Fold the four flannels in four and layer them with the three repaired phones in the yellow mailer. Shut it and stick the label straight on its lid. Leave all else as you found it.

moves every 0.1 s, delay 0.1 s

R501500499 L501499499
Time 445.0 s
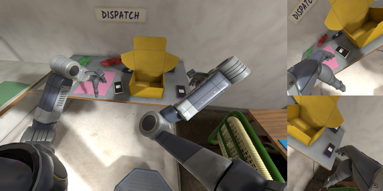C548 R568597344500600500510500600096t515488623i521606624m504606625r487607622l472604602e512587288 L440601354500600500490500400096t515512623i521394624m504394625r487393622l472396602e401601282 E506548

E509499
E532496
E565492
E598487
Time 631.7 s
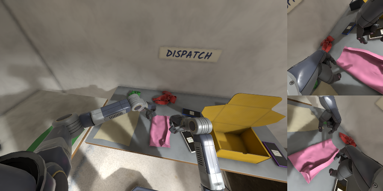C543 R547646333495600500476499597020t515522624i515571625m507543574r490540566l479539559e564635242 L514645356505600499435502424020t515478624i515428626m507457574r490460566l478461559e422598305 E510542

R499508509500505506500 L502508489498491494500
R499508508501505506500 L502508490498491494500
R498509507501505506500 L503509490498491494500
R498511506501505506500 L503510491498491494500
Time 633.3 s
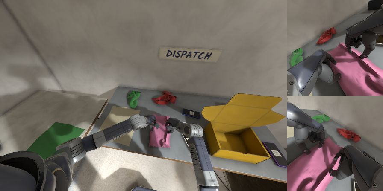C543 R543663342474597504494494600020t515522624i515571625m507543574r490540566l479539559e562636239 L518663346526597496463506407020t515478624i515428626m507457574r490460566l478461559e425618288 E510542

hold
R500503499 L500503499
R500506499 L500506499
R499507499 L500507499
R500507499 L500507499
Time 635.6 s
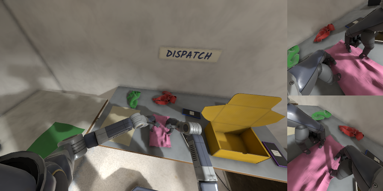C542 R543666343474597498493500600020t515522625i515571625m507544574r490540566l479539559e563635242 L519666347524597490462499407019t515477624i515429626m507457574r490460566l478461559e426616291 E510542

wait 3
Rt500506500i500496501 Lt500495500i500506500
hold
Ri500496500 Li501507500
Rt499506500i500493500 Lt500496500i501507500
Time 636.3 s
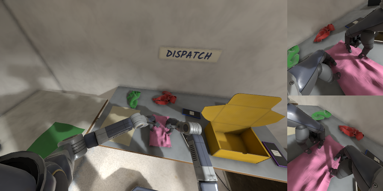C542 R543666343474597498493500600015t515526625i515569626m507543574r490540566l479539559e563635242 L519666347524597490462500407013t515473624i515433626m507457574r490460566l478461559e426616291 E510542

Rt499506500i500493500 Lt500496500i501507500
Lt500496500i501507500
Rt500507499i501492499 Lt500495500i501508500
Rt500507499i501492499 Lt500495500i501508500
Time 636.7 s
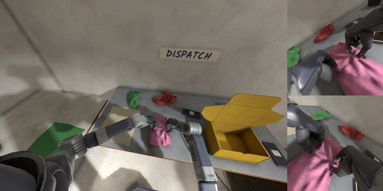C542 R543666343474597498493500600007t515531625i515563626m507543574r490540566l479539559e563635242 L519666347524597490462499407007t515470625i516440626m507457574r490460566l478461559e426616291 E510542

Lt500495500i501509499
Rt500505500i501494500 Lt500494500i501509498
Rt499505500i500494500 Lt499494500i501509498
Rt499506500i501494500 Lt499494499
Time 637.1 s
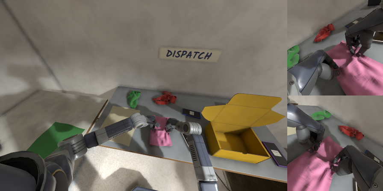C542 R543666343474597498493500600000t516535625i516557626m507543574r490540566l479539559e563635242 L519666346524597490462499407000t516465625i517449626m507457574r490460566l478461559e426616291 E510542

Rt499507499i501492498 Lt499493499
Rt499508499i501492498 Lt499492499
Rt499506498i501494498
Rt500511497i502490497m500500498r500500498l500500499 Lt500492499
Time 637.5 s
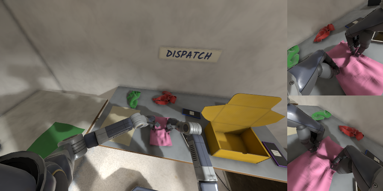C542 R543666343474597498493500600000t516538626i516554626m507543574r490540566l479539559e563635242 L519666347524597490462499407000t515462626i517452625m507457574r490460566l478461559e426616291 E510542

Rt500514495i502485495m500500497r500500497l500500497 Lt500491499
Rm500500497l501500497 Lt500492499i500503499
Rm500500497r500500497 Lt501490496i501508497m500500499r500500499l501500499
Rm500500497r500500497l501501498 Lt501484495i502512495m500500497r500500497l501500497
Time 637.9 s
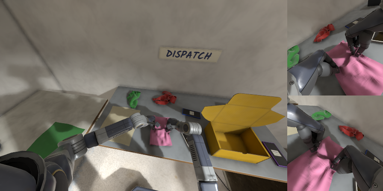C542 R543666343474597498493500600000t516538625i516553626m507544571r490540563l479539557e563635242 L519666347524597490462499407000t515461626i517450625m507457574r490460566l478461559e426616292 E510542

Rm500500497l500500498 Li502513495
Rm500500497r500500497l500500498 Lm500500497r500500497
Rm500500497r500500497l500500498 Lm500500497r500500497l501500497
Rm500500497l500501498 Lm500500497
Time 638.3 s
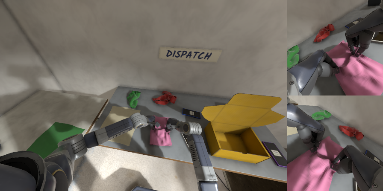C542 R543666343474597498493500600000t516538625i516553626m507544568r490540560l479540554e563635242 L519666347524597490462499407000t514461626i517452625m507457571r490460563l479461557e426616292 E510542

Rm500500497r500501497l500501498 Lm500500497r500500497
Rm500500497l500501498 Lm500500497r500500497l500500498
Rm500501498 Lt502484495m500500497l500500498
Rr499501499l500501499 Lm500500497r500499497l500499498
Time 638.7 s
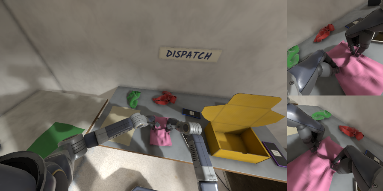C542 R543666343474597498493500600000t516538625i516553626m507544564r491541557l478541552e563635242 L519666347524597490462499407000t514461626i517452625m507457566r490460559l479461553e426616291 E510542

Rm500501499
Rr499502499 Lm500499498l500499499
Lr500499499l500499499
hold
Lm500499499r499499499l500499499
Lr499499499
hold
Lr500499499
hold
R500501499 L499500500t502487496i502508497m500500501r500499500l500500501
R500499499 L499498500t501501499i499494501m500501505r500500503l501502502
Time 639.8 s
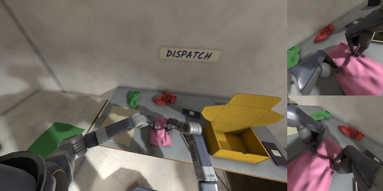C542 R543666343474597498493500600000t516538625i516553626m507545563r490543556l478542551e563635242 L519666347524597490462499407000t514461626i517452625m507455563r490458556l478459551e426616292 E510542

R500496499 L500495499t501516499i498478502m500501509r500502508l501502505
R500493499 L500492499t501519499i497474502m500499508r500502506l501502507
R500491499 L500491499t500518499i498475500m500500506r500501503l500501506
R500490499 L500492499i499489498r500500502
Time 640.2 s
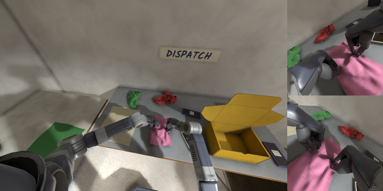C543 R543664342474597498493500600000t516538625i516553626m507545563r490543556l478542551e563635242 L518664346524597490462499407016t515475625i515431627m507455571r490459562l479461557e425615291 E510542

R500491499 L500492499r500500502
R499491499 L500493499m500501501l500500501
R499491499e505499504 L500494499r500500502
R499491499 L500494499
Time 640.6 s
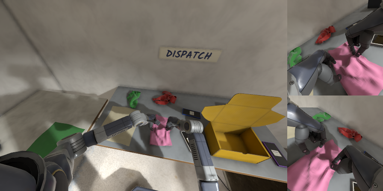C543 R542661342474597498493500600000t516538625i516553626m507545563r490543556l478542551e563635243 L518661346524597490462499407025t515481625i515425625m507456573r490459564l478461559e425614292 E510542

R500493499 L500494499
R500494499 L500495499
R500495500
hold
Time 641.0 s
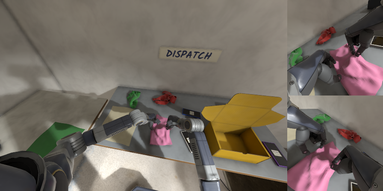C543 R542658342474597498493500600000t516538625i516553626m507545563r490543556l478542551e565634244 L518659346524597490462499407026t515482625i515425625m507457574r490459565l478461559e425614293 E510542

hold
hold
L500503499
L501506500
